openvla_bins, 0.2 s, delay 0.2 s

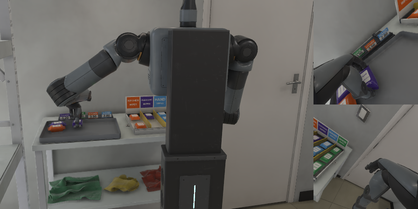R 386 -109 1549, -2 97 24, -10 -24 97, 96, tips 17 -13 122, 29 106 123, 6 107 125, -18 107 121. L -425 96 1572, -1 97 24, 19 24 -95, 59, tips 17 -9 124, 27 -85 125, 6 -85 125, -13 -41 60. Base. Camera 511, 2 -97 -24

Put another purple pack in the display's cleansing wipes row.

128 128 128 128 128 128 255 128 128 128 128 128 128 128 128 128 128 128 128 162 120 127 127 128 127 109 128 127 128 128 128 128 128 129 128 128 128 128 128 128 128
